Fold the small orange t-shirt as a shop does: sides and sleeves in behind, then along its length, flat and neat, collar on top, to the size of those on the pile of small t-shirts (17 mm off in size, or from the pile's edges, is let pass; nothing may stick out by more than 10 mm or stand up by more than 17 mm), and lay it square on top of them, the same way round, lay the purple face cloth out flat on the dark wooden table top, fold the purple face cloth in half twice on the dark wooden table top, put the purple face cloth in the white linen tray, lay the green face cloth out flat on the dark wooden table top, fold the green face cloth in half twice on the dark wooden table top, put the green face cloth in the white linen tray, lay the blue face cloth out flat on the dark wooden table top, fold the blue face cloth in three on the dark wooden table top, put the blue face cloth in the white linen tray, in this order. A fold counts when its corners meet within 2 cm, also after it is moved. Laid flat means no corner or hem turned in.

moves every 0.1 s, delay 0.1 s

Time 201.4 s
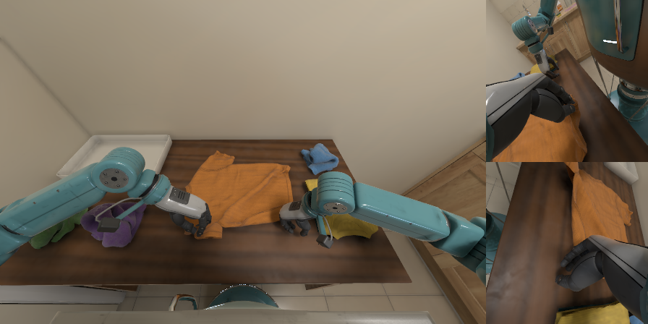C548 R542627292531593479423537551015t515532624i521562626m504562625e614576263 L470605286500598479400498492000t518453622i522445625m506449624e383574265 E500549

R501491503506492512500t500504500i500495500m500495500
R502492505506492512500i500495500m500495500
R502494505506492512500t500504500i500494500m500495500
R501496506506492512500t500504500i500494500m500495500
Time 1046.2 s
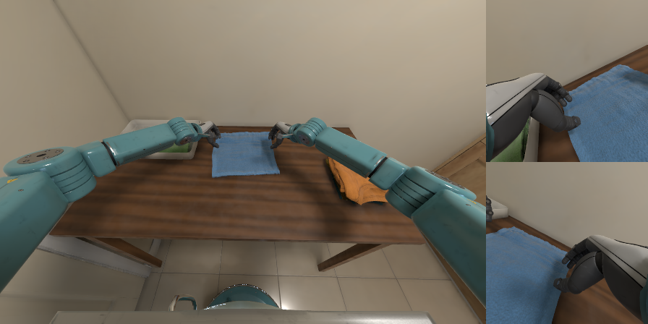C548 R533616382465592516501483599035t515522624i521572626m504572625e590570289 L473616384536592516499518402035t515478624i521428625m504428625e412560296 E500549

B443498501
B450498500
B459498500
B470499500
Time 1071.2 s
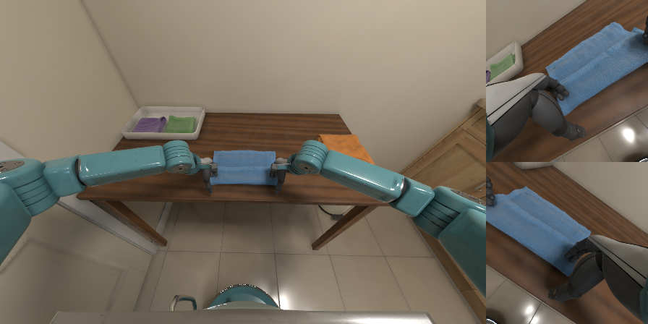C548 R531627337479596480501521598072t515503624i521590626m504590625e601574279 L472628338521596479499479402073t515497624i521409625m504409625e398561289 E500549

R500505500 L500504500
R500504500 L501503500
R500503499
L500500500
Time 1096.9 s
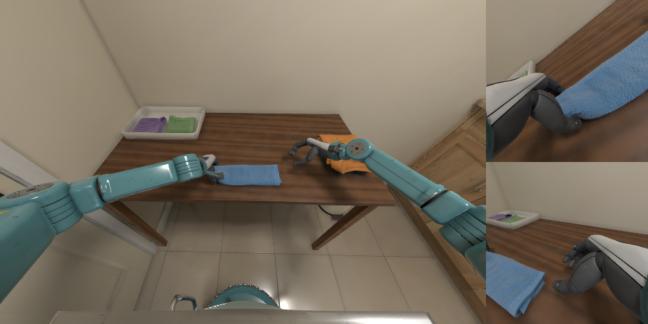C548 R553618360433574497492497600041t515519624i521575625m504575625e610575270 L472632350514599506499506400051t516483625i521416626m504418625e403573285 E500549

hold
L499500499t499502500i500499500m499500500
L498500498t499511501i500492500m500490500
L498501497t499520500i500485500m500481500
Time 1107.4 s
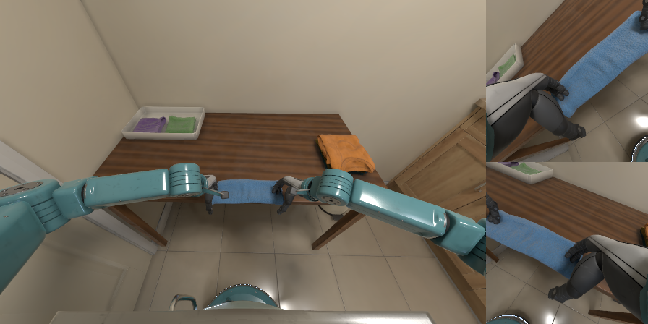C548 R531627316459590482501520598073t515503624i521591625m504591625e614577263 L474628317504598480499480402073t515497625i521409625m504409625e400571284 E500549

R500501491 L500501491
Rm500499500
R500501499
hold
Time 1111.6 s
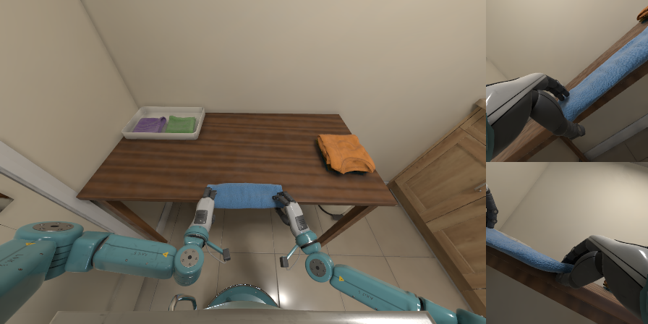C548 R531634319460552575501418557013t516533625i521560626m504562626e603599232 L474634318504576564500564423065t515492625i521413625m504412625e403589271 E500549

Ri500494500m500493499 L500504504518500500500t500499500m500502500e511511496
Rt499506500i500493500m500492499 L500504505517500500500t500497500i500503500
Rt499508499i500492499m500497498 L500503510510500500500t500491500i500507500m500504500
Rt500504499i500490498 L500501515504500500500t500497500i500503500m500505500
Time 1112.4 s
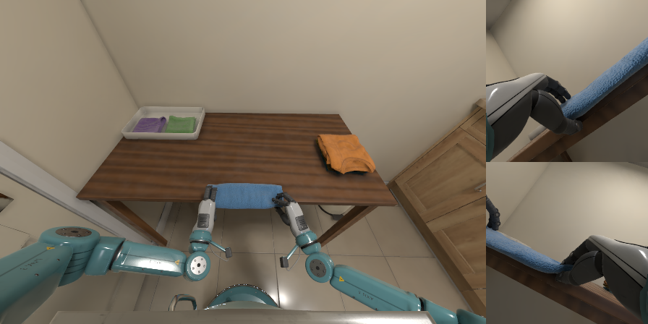C548 R531634319460552575501418557007t515534626i521553626m504558626e604598232 L474634324504557582500582443051t515486624i521420625m504419625e407592270 E500549

L500496498t500496500i500505500
Ri499483493 L500499498t500493500i500505500m500506500
L500501497t500496500i500505500m500505500
L500502497t500494500i500505500m500507500
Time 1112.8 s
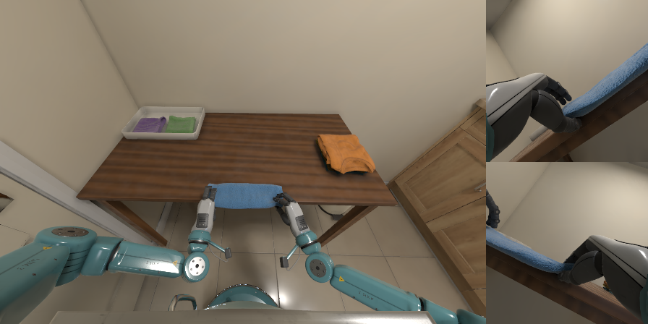C548 R531633319460552576501418557004t514537626i519556627m504557626e604598232 L474632323504557582500582443039t515480624i521427625m504425625e406592270 E500549

L500503497t500496500i500505500m500505500
L500503498t500494500i500505500m500506500
L500503498t500494500i500505500
L500502498t500494500i500507500m500506500
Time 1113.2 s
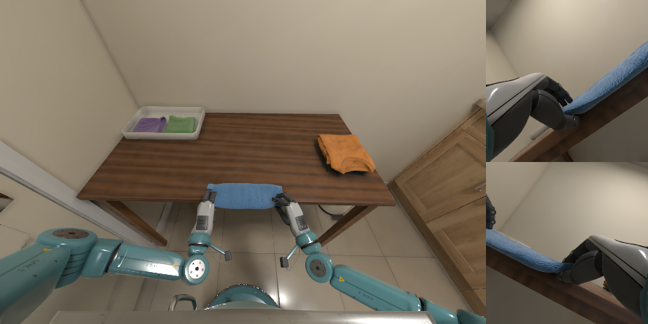C548 R531633319460552576501418557004t515537626i521555627m505557626e604598232 L474633322504557582500582443027t516474625i521433625m504432625e407593269 E500549

L501502498t500493500m500510500
L501501498t500496500i500506500m500505500
Lt499495500i500505500m500505500
Lt500497499i500503499m500502499
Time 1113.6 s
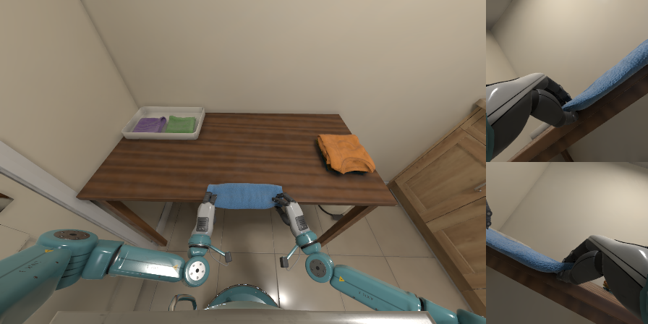C548 R531633319460552576501418557004t515537626i521555627m505557626e604598232 L474634321504557582500582443014t516468625i521439626m504440625e407593269 E500549

Lt501489496i500508497m500505498
Lt502482493i499512495m500507497
Lt502482493i499513495m500507497
hold
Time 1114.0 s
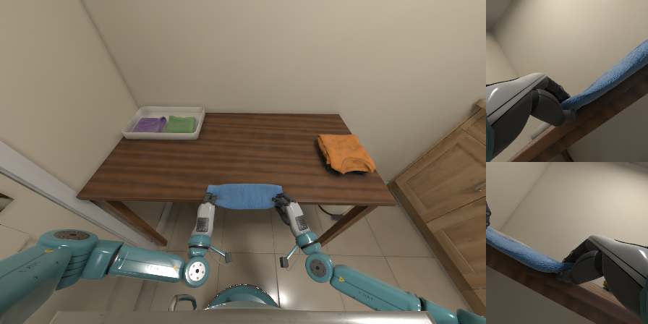C548 R531633319460552576501418557004t515537626i521555627m505557626e604598232 L474634321504557582500582443005t515462623i521442625m504442625e407593269 E500549

hold
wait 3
R500497500 L500495501e499496504
R500490501500500499500 L500489501501500500500e497494505
R500482502502500499500 L500481503502500500500t502485495e495493505
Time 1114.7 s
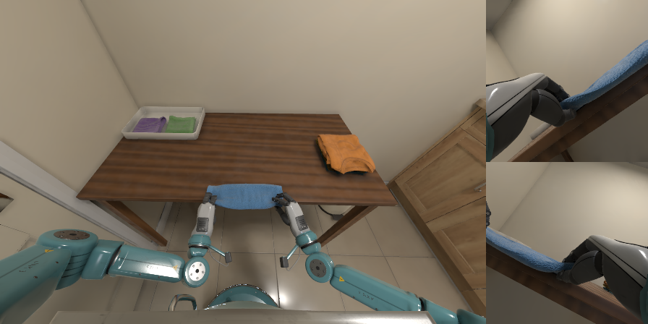C548 R531633319460552575501418557004t515537626i521555627m505557626e604598232 L474633321504557582500582443005t515462623i521443625m504442624e407593269 E500549

R500476504503500499500 L500476504503500501500e493492505
R500473506504500500500 L499473506504500501500e494491506
R500473508504500500500 L500473507504500500500e495491507
R501474510505500500500 L500473509505500500500
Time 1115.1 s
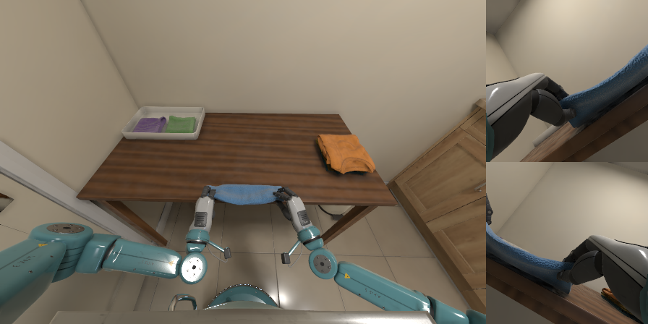C548 R531624321461550577500416554004t515537626i521555627m504556626e606597232 L474624322504554584499584446004t515461623i521442625m504443624e404590272 E500549

R500474511505499500500 L500473512505500500500
R500474513506500500500 L500475514505500500500
R500476515505500500500 L500477515506500500500
R500478516505500500500 L500479515506500500500
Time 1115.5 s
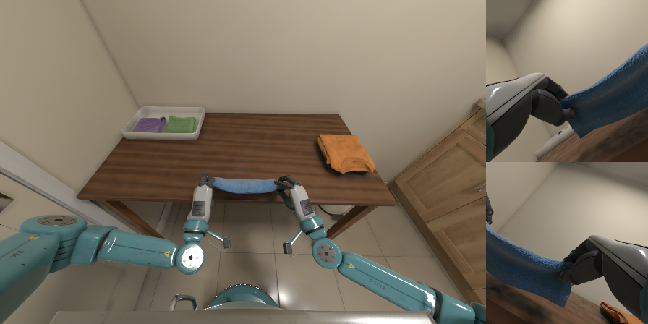C548 R531613325460545580500412548004t515537625i521556627m504556626e607595235 L474613327504549587499587451004t515461623i521442625m504443624e403586274 E500549

R500480516505500500500 L500480516505500500500e499490510
R500482518505500501500 L500482518504500500500
R500483520504500501500 L500483520504500500500
R500484522504500500500 L500484522504500500500
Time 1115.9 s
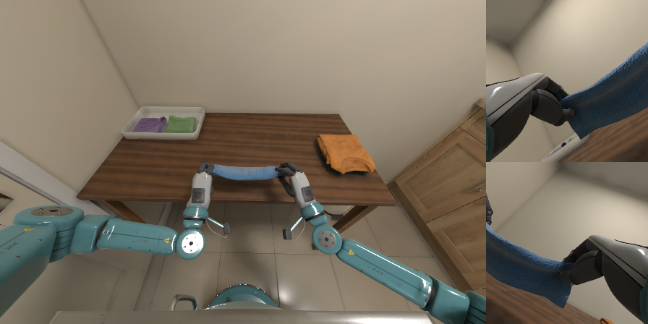C548 R531603334460538583500409542004t516537625i521556627m504556626e606595240 L474603335504542591499591458004t515461623i521442625m504443624e402581279 E500549

R500485523503500500500e497498518 L500485523503500500500
R500487525503500500500 L500486525503500500500
R500488525504500500500 L500488526504500500500e503491510
R500490522 L500491522e504492509
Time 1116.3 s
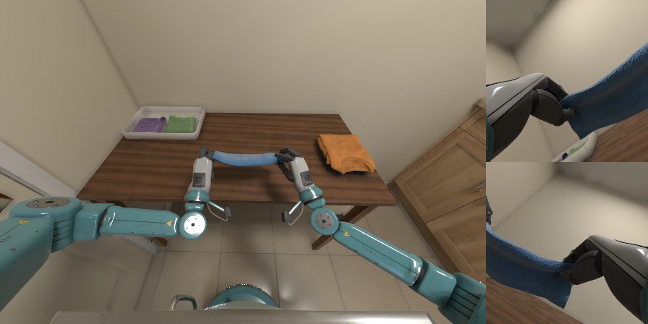C548 R531597344460534585500407537004t516537625i521556627m504557627e604595248 L474597345504537593499593463004t515461623i521442625m504443625e403578282 E500549

R500494516502500500500 L500494516502500499500
R500497508 L500497508
hold
hold
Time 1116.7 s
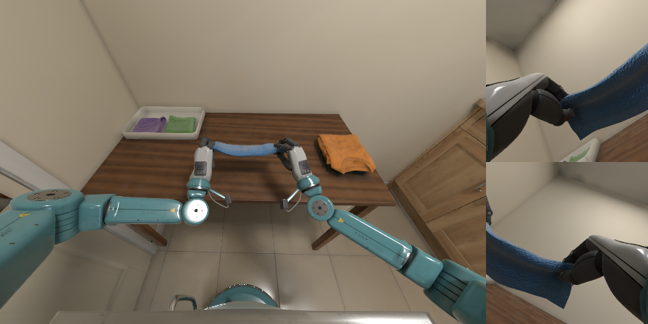C548 R531595349460532586500406535004t516537625i521556627m504557627e603595251 L474594351504535594500594465004t515461623i521442625m504443625e404577284 E500549

R500500500 L499500500
hold
hold
hold
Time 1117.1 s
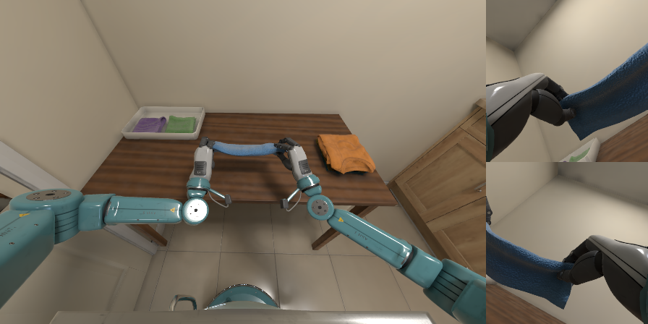C548 R531595349460532586500406535004t516537625i521556627m504557627e603595251 L474594351504535594500594465004t515461623i521442625m504443625e404577284 E500549

hold
Le499508493
L501500500e498517484
Le498522479
Le499523478
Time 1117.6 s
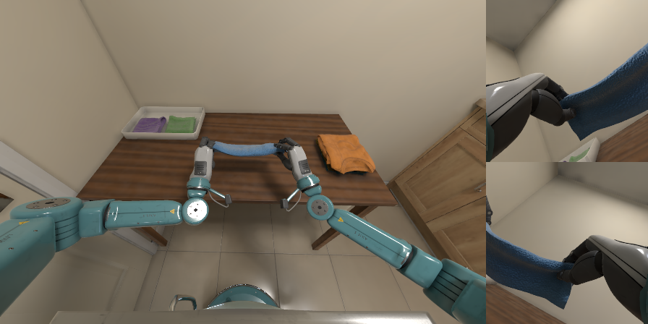C548 R531595350460532586500406535004t516537625i521556627m504557627e603595251 L474594351504535594500594465004t515461623i521442625m504443625e404582279 E500549

Le501522478
Le503522477
Le505521477
Le505518480
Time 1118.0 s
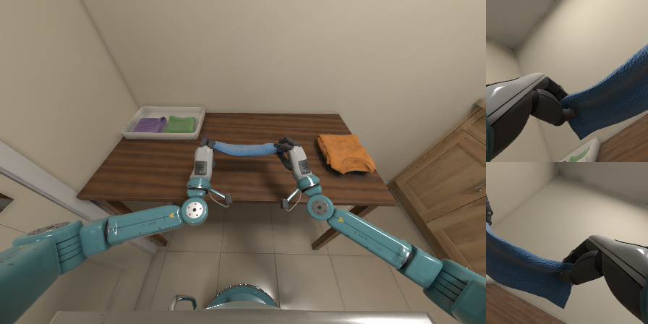C548 R531595350460532586500406535004t516537625i521556627m504557627e603595251 L474594351504535594500594465004t515461623i521442625m504443625e404589272 E500549

L499500500
hold
hold
hold
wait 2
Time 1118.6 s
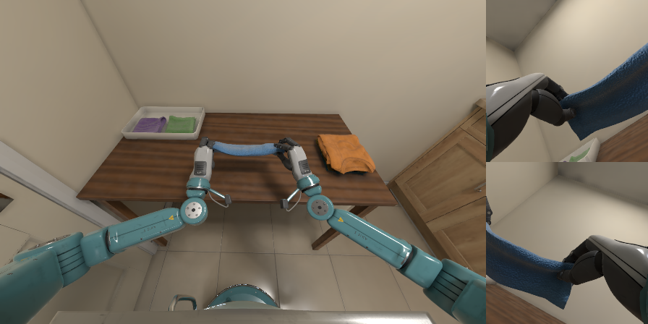C548 R531595350460532586500406535004t516537625i521556627m504557627e603595251 L474594351504535594500594465004t515461623i521442625m504443625e405594267 E500549

R496500505500501500500 L497500507500501501500
R492500511499502500500 L492500515499502501500
R487500519497503500500 L487500524497502500500
R483501524496503500500 L484501530496503500500
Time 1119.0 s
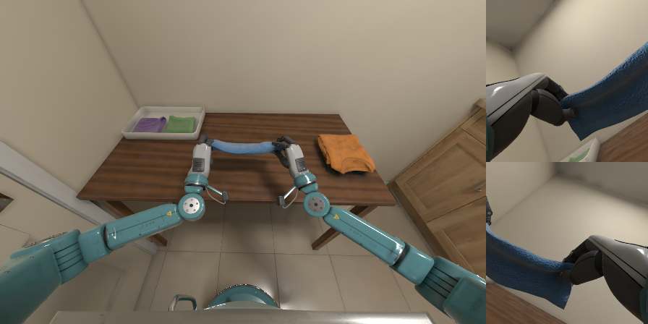C548 R528595354462534586501407537004t516537625i521556627m504557627e598597254 L471594357506536593499593464004t515461623i521442625m504443625e404592268 E500549

R481501527496503500500 L482501533496504500500
R481501527496503500500 L481500534496504500500
R481500526496504500500 L481501534496504500500
R481500526496504501500 L482501534496503501500e496485513
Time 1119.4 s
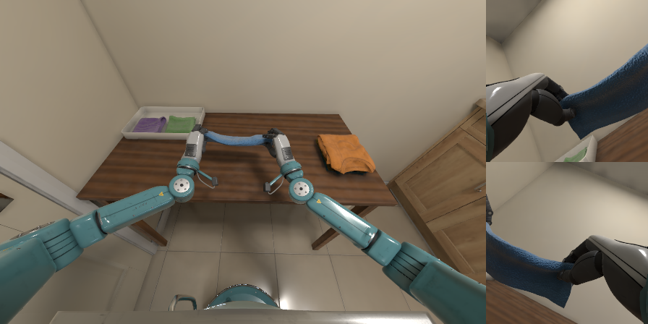C548 R521596364465538586503409541004t515537625i521556627m504557627e590599260 L465595369510541591497591459004t516461623i521442625m504443625e401588271 E500549

R481500527496504501500 L482501534496503501500
R482501527496503500500 L482500534496504500500
R482501526496503500500e474493522 L482501534496504500500
R481501526496504500500e473491522 L482501534496504500500
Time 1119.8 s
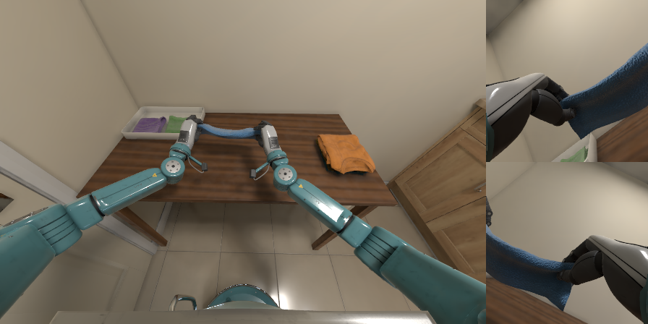C548 R514596375470543585506412546004t515537625i521555627m504557626e578598269 L458596383515546587494589454004t516461623i521442625m504443624e401582277 E500549

R481501526496504500500 L482501534496503501500
R482501525496503500500 L482501532496503501500
R485500521497503501500 L486500526497503500500
R489500515498502500500 L490500519497502500500
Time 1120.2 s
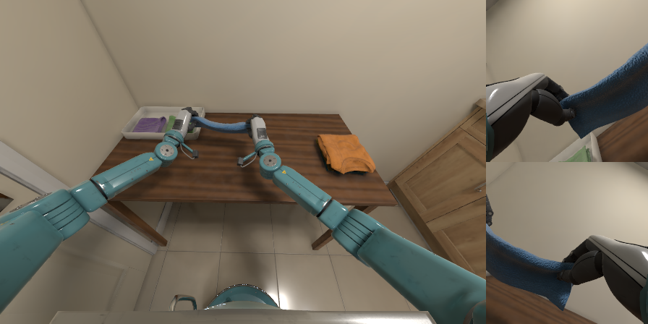C548 R506596387474547584509414551004t515537625i521555627m504556626e564593279 L450596398519551584490586449004t516461623i521442625m504443624e405577284 E500549

R495500508499501500500 L494500510t501485494
L498500504
hold
hold
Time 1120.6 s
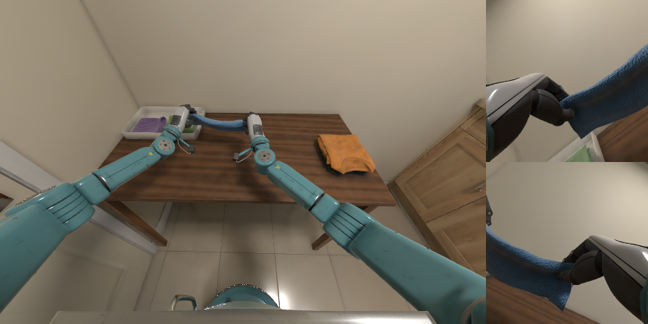C548 R504596389475548584510415552004t515537625i521555627m504556626e561592280 L449597401519553583490585448004t516461623i521442625m504443624e406576286 E500549

R500500500
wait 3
L500499500
Le505510495
Le510518492
Le513520491
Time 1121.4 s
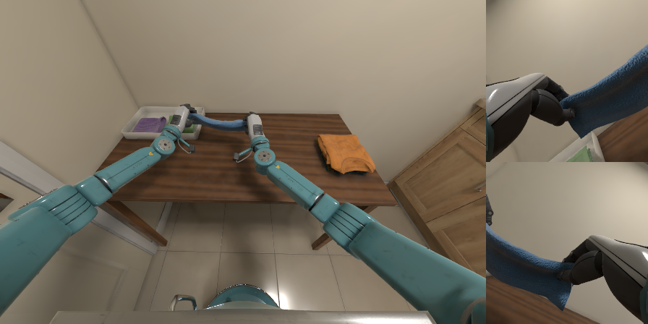C548 R504597389475548584510415552004t515537625i521555627m504556626e561592280 L449596401519553583490585448004t516461623i521442625m504443624e407577285 E500549

L500500500e513519492
Le515518493
R500500500 Le516516494
Le516513494
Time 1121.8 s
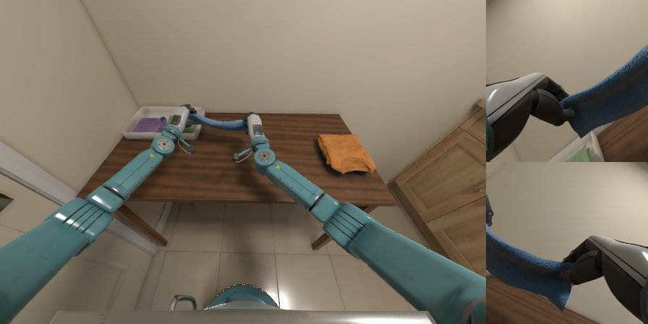C548 R504596389475548584510415552004t515537625i521555627m504556626e561592280 L449596401519553583490585448004t516461623i521442625m504443624e414587281 E500549

Le514511496
Le511508497
Le508505498
Le505502499
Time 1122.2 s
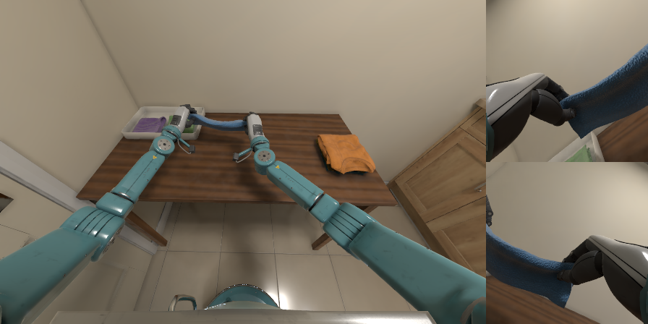C548 R504596389475548584510415552004t515537625i521555627m504556626e561592280 L449596401519553583490585448004t516461623i521442625m504443624e419590279 E500549

Le501501500
Le500500500
Le500500500
Le500500500
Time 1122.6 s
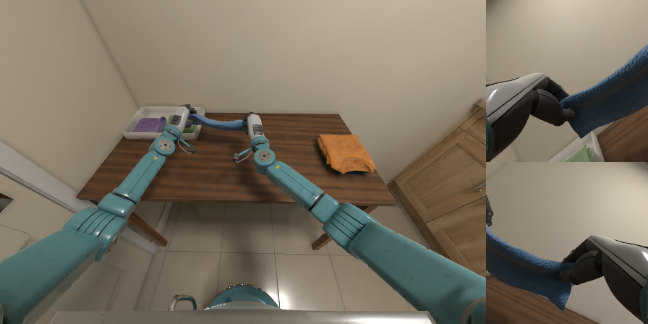C548 R504596389475548584510415552004t515537625i521555627m504556626e561592280 L449597401519553583490585448004t516461623i521442625m504443624e419591279 E500549

Le500500500
hold
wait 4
B502501501
B508505503
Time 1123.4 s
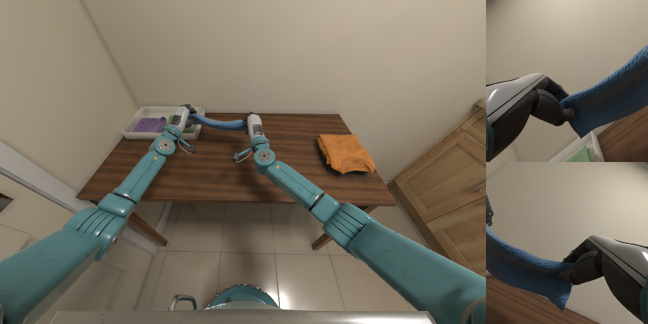C548 R504596389475548584510415552004t515537625i521555627m504556626e561592280 L449596401519553583490585448004t516461623i521442625m504443624e419591279 E500549

B518512506
B528519510
B536524514
B542529517
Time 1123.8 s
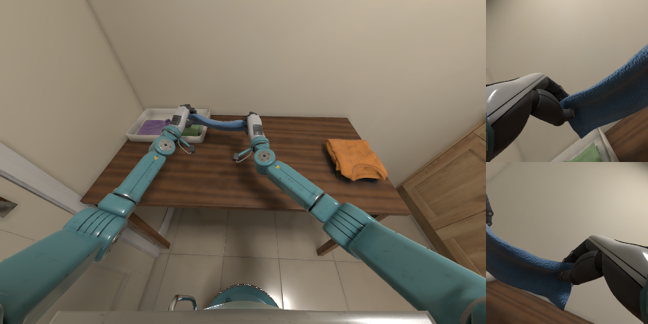C548 R504596389475548584510415552004t515537625i521555627m504556626e561592280 L449596401519553583490585448004t516461623i521442625m504443624e419591279 E500549

B547533519
B552536520
B554537520
B554537521
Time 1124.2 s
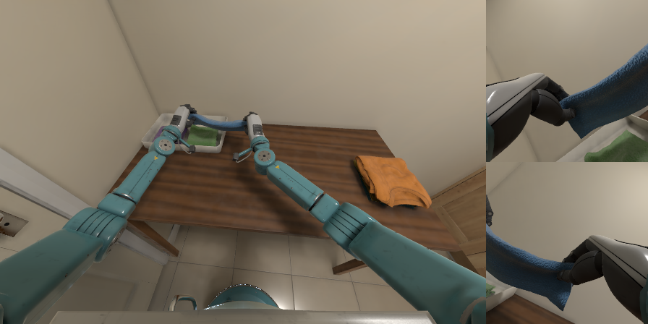C548 R504596389475548584510415552004t515537626i521555627m504556626e564592277 L449596401519553583490585448004t516461623i521442625m504443624e422591277 E500549

B551536520
B548534519
B543530517
B537525515
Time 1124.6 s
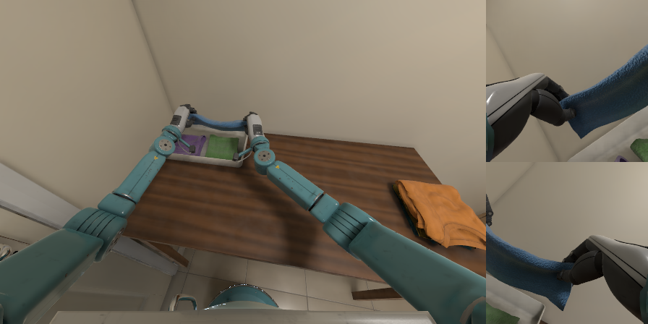C548 R504597389475548584510415552004t515537626i521555627m504556626e561592280 L449597401519553583490585448004t515461623i521442625m504443624e419590279 E500549

B529519511
B520514508
B511507504
hold
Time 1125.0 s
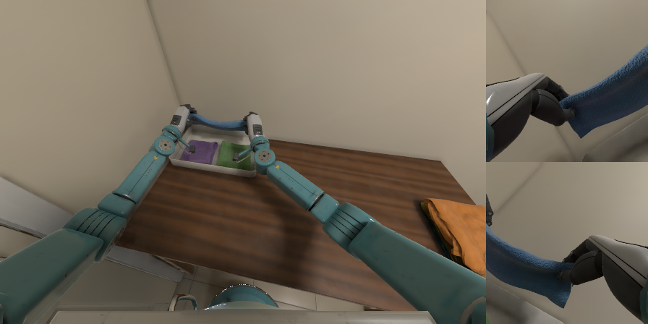C548 R505597389475548584510415552004t515537626i521555627m504556626e561592280 L449597401519553583490585448004t515461623i521442625m504443624e419590279 E500549

hold
hold
hold
hold
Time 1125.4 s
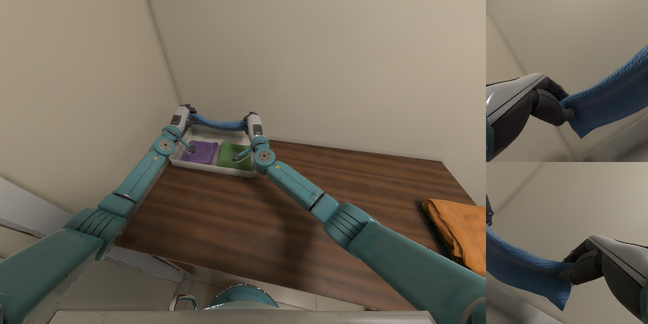C548 R504597389475548584510415552004t515537626i521555627m504556626e561592280 L449596401519553583490585448004t515461623i521442625m504443624e419591279 E500549

L500500500
hold
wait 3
R499501503499500500500 L499501503499500500500
R498503506497500501500 L498503506497500501500
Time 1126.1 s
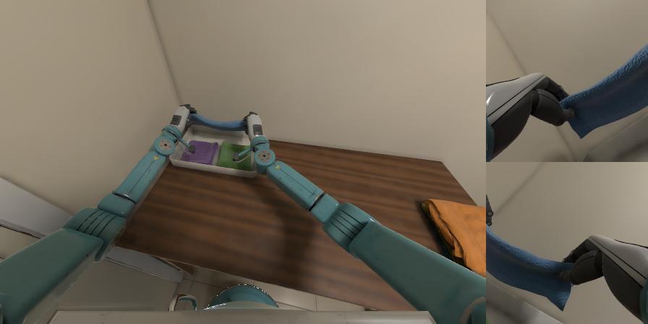C548 R504597389475548584510415552004t515537626i521555627m504556626e561592281 L449597401519553583490585448004t515461623i521442625m504443624e419590280 E500549

R496506509495500501500 L496506509495500501500
R496508510493500501500 L496508511493500501500
R496509511492500501500 L495509511493499501500m500506498
R497509511492500501500 L496510510493499501500
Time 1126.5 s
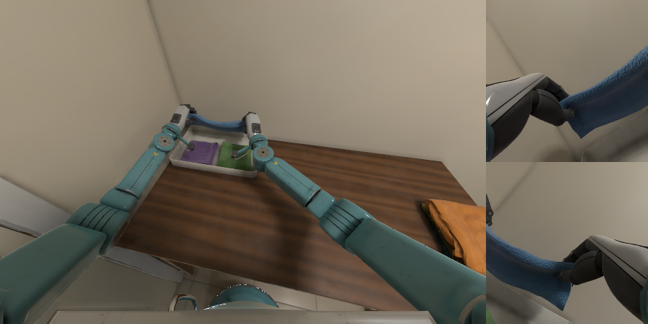C548 R503600393474554580511420558004t515537626i521555627m504556626e557589283 L447599405519559578489580442004t515462623i521443625m504443624e424588283 E500549

R497510509493499501500 L497510509493500501500
R498511508493500501500 L498511508492500501500t502484494
R499512506494500501500 L500512507493500501500
R500512505494500501500 L500513506494500501500
